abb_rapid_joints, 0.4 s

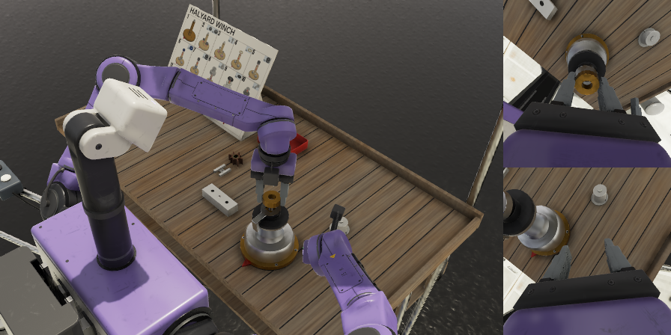R joints 155 50 27 133 90 30 18, 469 -133 105, 46 43 -77, 68 -73 0, 63. L joints 142 14 56 94 113 91 70, 453 23 180, 0 1 -100, 63 -78 -1, 43. Torso joints 680. Base. Camera -183 -618 1070, 50 56 -66, 75 -66 1
T_ROB_R: MoveAbsJ [155.1,49.6,27.3,133.1,89.9,30.5,18.4], vmax, fine, tool0;
T_ROB_R: g_MoveTo 62.9;
T_ROB_L: MoveAbsJ [141.6,13.7,55.9,94.1,113.3,90.5,69.8], vmax, fine, tool0;
T_ROB_L: g_MoveTo 43.3;
Set_torso [679.6];
Set_base [0.0,0.0,0.0];

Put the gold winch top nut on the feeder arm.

T_ROB_L: MoveAbsJ [141.3,13.8,55.8,94.5,113.3,89.8,70.4], vmax, fine, tool0;
T_ROB_L: g_MoveTo 33.3;
Set_base [-0.1,0.0,0.0];
